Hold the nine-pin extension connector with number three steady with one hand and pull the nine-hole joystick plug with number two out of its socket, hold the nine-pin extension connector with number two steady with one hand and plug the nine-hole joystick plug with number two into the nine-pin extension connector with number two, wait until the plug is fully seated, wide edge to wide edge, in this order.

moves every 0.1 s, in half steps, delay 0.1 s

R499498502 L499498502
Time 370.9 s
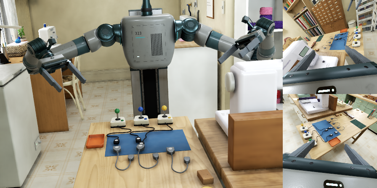C515 R419588619564561452438503422128e348579725 L590568619427542446457533584128e659589721

R510500501505504497500 L487502501484512483500
R526504497515510492500 L468508497463530456500
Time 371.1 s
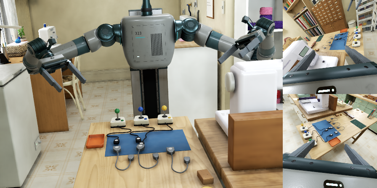C515 R419588619563561452438503422128e348579725 L590568619427542446457533584128e659589721

R541510495522516488500 L447512495441546429500
R548512493527520485500 L438514493430556416500
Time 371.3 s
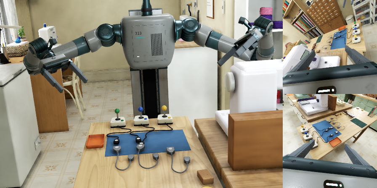C515 R422588619564561453436509424128e349580724 L586569618428546448472549582128e658589719

R552514492530522483500 L431516493425562412500
R557512491529522485472 L427518492423564414462
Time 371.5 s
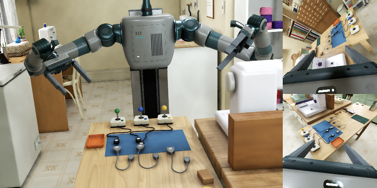C515 R426589618564562454432518429128e350581720 L581570617432553449501570571128e656588713

R562514488530522488500 L421520492420568417500
R565516485533522495465 L418522489419572421460
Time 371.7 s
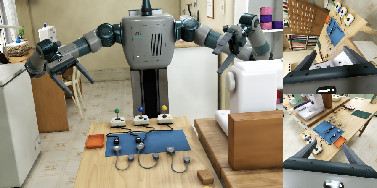C515 R431591617563564456428528436100e352583716 L574572616437558449533580550101e653587707

R563518483532520499500 L418522489422578424470
R561518482531518501500 L422524488426580423500
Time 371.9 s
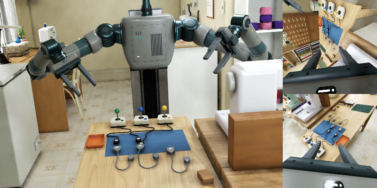C515 R437593615562567459425535444075e355584711 L567574615440561448561577520062e650587702

R555518480527516501500 L429522488431582420500
R554516480527514501487 L432522489434582417480
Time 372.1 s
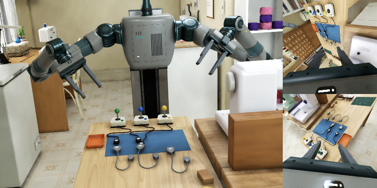C515 R442594613559571462422540452075e359585704 L560577614442563449578561487060e647587697

R552516479525512501500 L432522489437582414500
R552516477525512501500 L432524489438582412500
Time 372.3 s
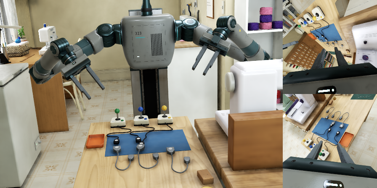C515 R447596611558574465420543459062e363586698 L554579613446568450583535457040e643584692

R555518474524512503500 L427526486440580410500
R559522469526514505500 L423530484441578408500
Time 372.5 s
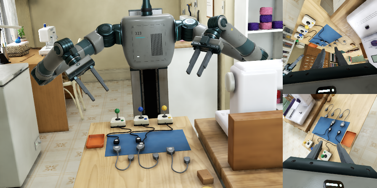C515 R451598609556577469418546465062e368587692 L548581611452572450574503433040e639581686

R562524464524514509500 L420534481445578407500
R563524460525516513500 L421536479448580406500
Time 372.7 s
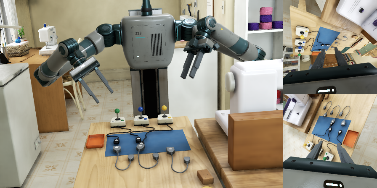C515 R456600606554580473416547472062e373587686 L541584610461575447553471420040e634578680

R562524457522516517500 L425534479452584407500
R558522458519514520500 L431532478453586408500
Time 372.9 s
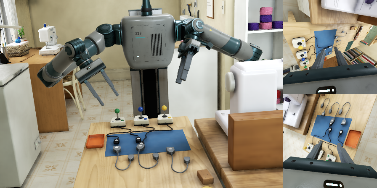C515 R462603602549584477413546480062e380586678 L534588607469577444521448417040e628574673

R553522459514514523500 L438530478455588408500
R549522458512514524500 L440530479455588408500
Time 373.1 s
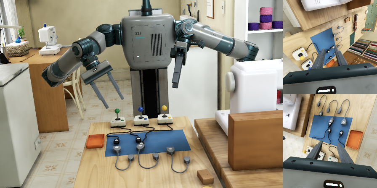C515 R467605598544588481410541486062e387584672 L528591605475576440483436425040e622570668

R547524453508516523500 L439534474457588411500
R549530443506516524500 L435542471459586411500
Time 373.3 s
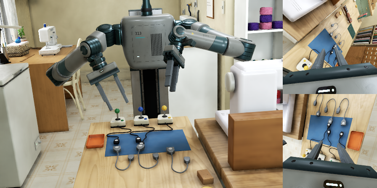C515 R471607594536592482407535492062e394582666 L522594603480574436447437443040e617566665

R550536433503518528500 L431548464463576419500
R553542422499520531500 L431556457466564428500
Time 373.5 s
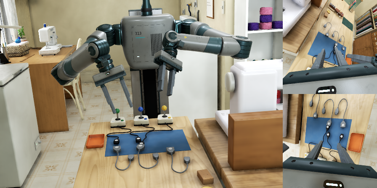C515 R475610589529594483404529497062e402580661 L517597600483571432420449468040e612563662

R550544419499520531500 L435562452471552440500
R546544419498520529500 L438566449475544447500
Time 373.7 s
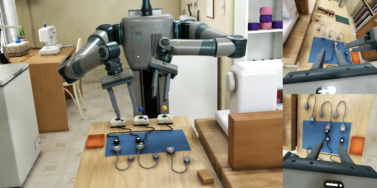C515 R480614582519597482402520503062e412577656 L510603596485568428407466488040e606561659

R539544428497516524500 L444566449482534455500
R530542438495514519500 L450564450485526465500
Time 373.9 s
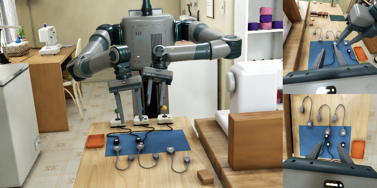C515 R484618575510598482401511509062e423574652 L505609591486565425402481503040e600561657

R523542448494510515500 L455562452488518476500
R519540454495508511500 L461562456492512485500
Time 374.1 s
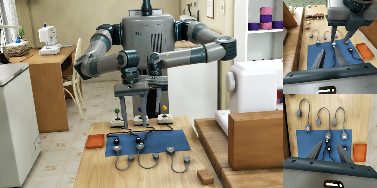C515 R486622569503598481401506512062e432572650 L501615587487563424401493511040e593561655

R517538461495506509500 L464560459496508493500
R513532468494504507500 L467558463497504495500
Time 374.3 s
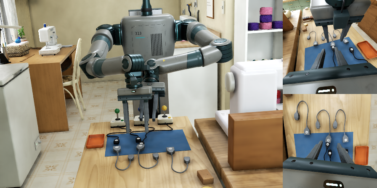C515 R488626565499598480401502515062e439571649 L497620583487562423401497514040e588564654

R508522479495502505500 L472552467499502498500
L478544475499502498500
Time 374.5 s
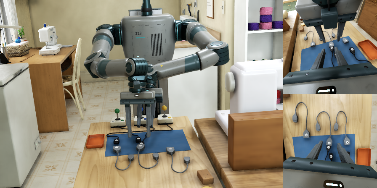C515 R489629562497598479401500516062e444570648 L494625579487562422401499516040e584566654

L486530484
L494516492
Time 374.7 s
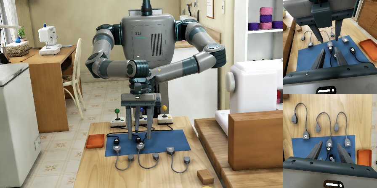C515 R489630562496598478401500516062e446570648 L492629577487562422401500516040e581569654

hold
hold
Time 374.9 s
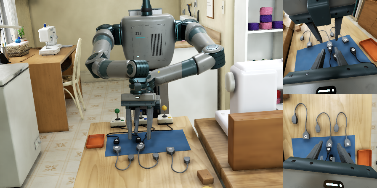C515 R489630561496597478401500516062e446571648 L492630576487562422401500516040e580570654

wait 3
R501496504 L499496504
R500496506 L501494504
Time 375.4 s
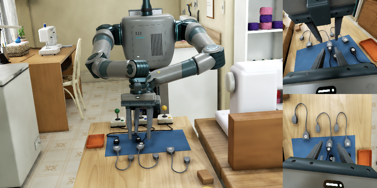C515 R489630561496597478401500516062e446571648 L492631576487562422401500516040e580570654

hold
L501496502
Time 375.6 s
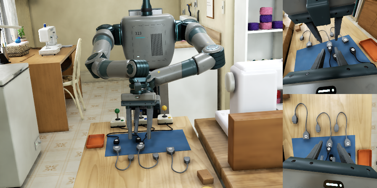C515 R489629562496597478401500516062e446571649 L492630576487562422401500516040e580570654

hold
hold
R501504502500502500486 L498504491
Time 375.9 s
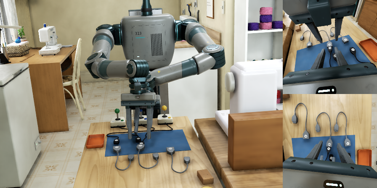C515 R489629562496597478401500516062e445571649 L492630576487562422401500516040e580570654

R501514502 L497510482
R502522501 L495516474
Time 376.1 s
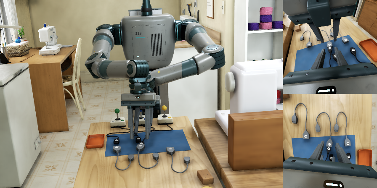C515 R489630562496597478401500516048e445571649 L492631575487562422401500516040e579570654

R500526500 L495518474
R499528502 L496522476
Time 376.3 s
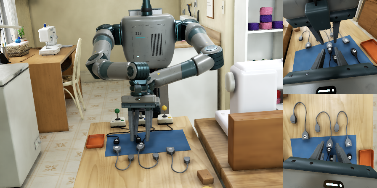C515 R490632561496597478401500517048e446572649 L491632573487562422401500516040e578571654

R499530504 L499522481
R501528504 L498522487
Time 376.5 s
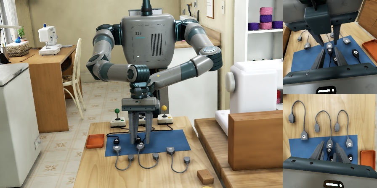C515 R490635561496597478401500517048e447573649 L491635570487562422401500516040e576572654

R501522502 L498518491
R499512502 L499512496
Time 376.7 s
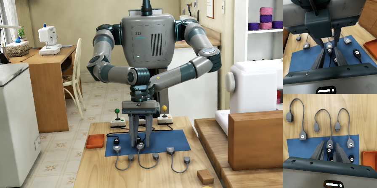C515 R490638562496597478401500517048e447574649 L491637569487562422401500516040e575573654

hold
hold
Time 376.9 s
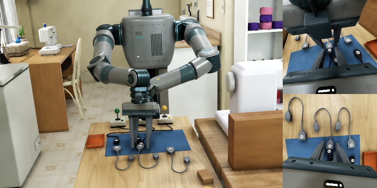C515 R490639561496597478401500517048e447575649 L490638568487562422401500516040e575574654

R501498504
R501498504500500500460 L502498501500500500460
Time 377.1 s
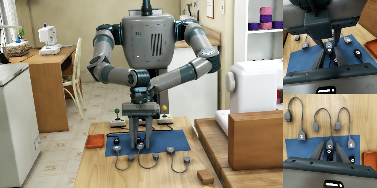C515 R490639561496597478401500517048e447575649 L490638568487562422401500516040e575575654

R501498504500500500460
R499498504500500500460
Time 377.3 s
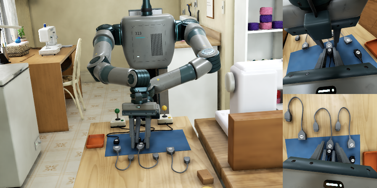C515 R489639561496597478401500517032e447575649 L491638568487562422401500516021e575575654

R501498502500500500490
R501498502500500500490 L501498504
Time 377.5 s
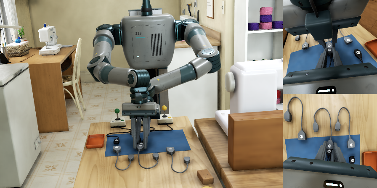C515 R489639561496597478401500517029e447575649 L491638568487562422401500516021e575575654

R502498501500500500490 L504496509
R503498497 L504496516
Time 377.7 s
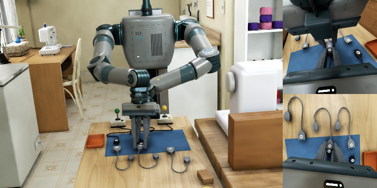C515 R490639561496598478401500517029e448575649 L491638568487562422401500516021e575575654

R502498494 L506496523
R500498492 L505496526
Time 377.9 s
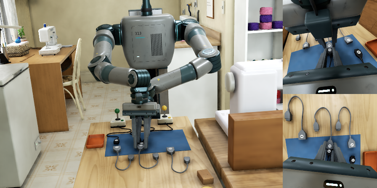C515 R490639562497598480401500517029e448574649 L491638569487561422401500516021e575575654

R499498489 L504496528
R500498494
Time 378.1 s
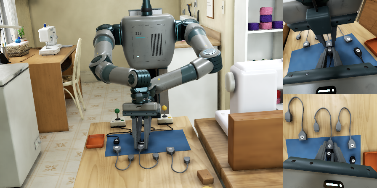C515 R490639561496598479401500517029e450574649 L492638571487561422401500516021e576575654

L502498507
hold
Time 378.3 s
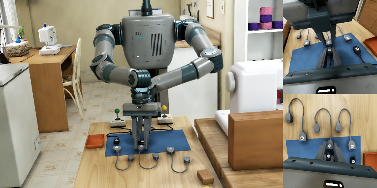C515 R490639560496598478401500517029e450574649 L492638572487562422401500516021e577575654

hold
R499496504500500500519 L504488509497504497500
R499492504 L506474514493508496500
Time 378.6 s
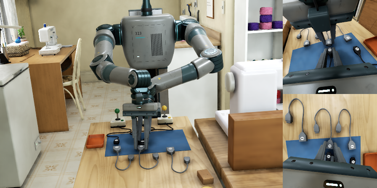C515 R490639560496598478401500517029e451573649 L492638572487561422401500516021e578575654

R501470504503494497500 L511462520490512493500
R501446504506488493500 L513456520488514492500
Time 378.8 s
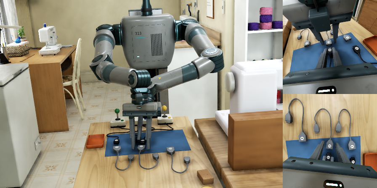C515 R490639560496598478401500517048e451573649 L492636573486560421402502518021e579574654

R502426509512480487500 L514452525486516492500
R502420515516474482500 L515450527484518489500
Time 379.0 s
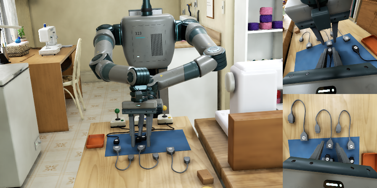C515 R490635560498598480401501514048e450571649 L493633575484558420403504522021e582572654

R506416531522464475500 L516446532482520489500
R509416550524456467500 L519446537480524488500e552468507
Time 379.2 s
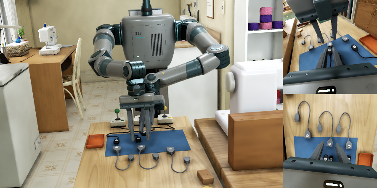C515 R490628560504599484400506507048e449567648 L495628577482555418404508527021e586570655

R512416566524448461500 L523444542477526485500e562464509
R514418575519446454500 L526442549473530484500
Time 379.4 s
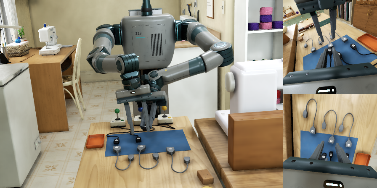C515 R491621564515599492401514495048e447563647 L496624580478551416406514533021e591567655

R514420575512444449500 L529442552471530484500
R512422574506446443476 L529442552471532484500
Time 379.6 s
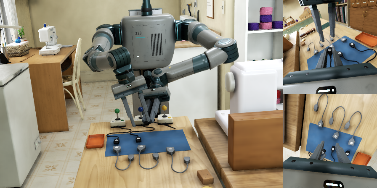C515 R492614570528596502406528481048e442562647 L499619584473545415410521539021e597564656

R511426572500448442500e450534509 L528448549473530484500
R509434569499450439500 L525452544475528485500
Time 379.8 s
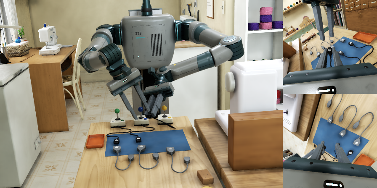C515 R494608576542590509416543466033e436564648 L501614588467539414416529545021e603561658

R512440566497450437500 L521460541477526485500
R513450564497452437500 L521460537477528485500
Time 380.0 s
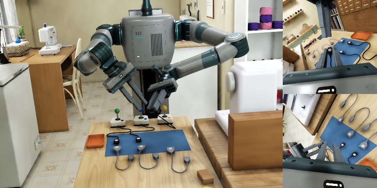C515 R494601581555582516431556454024e431568649 L504610592461534414422537550021e609559660

R517464563497456439500 L522460540474532482500
R522478560494460440500 L525458543470534481500
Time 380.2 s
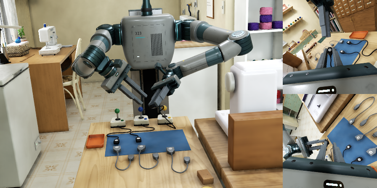C515 R495597587567570524450567445024e429571650 L505607595456530415428544553021e614557662

R533494559488466438500e498560516 L525460543468534481500
R540502555484472439500 L522464540471532484500
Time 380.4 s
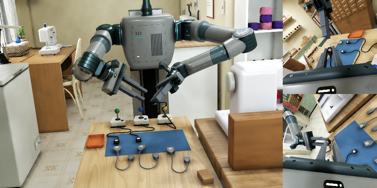C515 R497595592575558532470573438024e429576651 L507603599449526418436553556021e620554665

R541508547482480445500 L515474529479526488500
R533506537486486454500 L507482519486516492500
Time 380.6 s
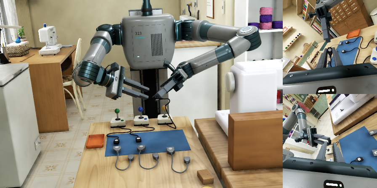C515 R501595597581545537490573433024e428582653 L510600602443521421445561557021e626553669

R522504525492492471500 L504492509493508496500
L501496504
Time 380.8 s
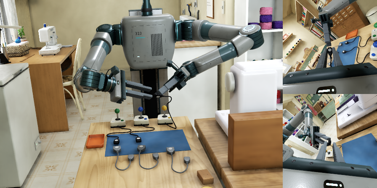C515 R504596600585535539504570429024e428588655 L511598604438519424450565557021e629552671

hold
hold
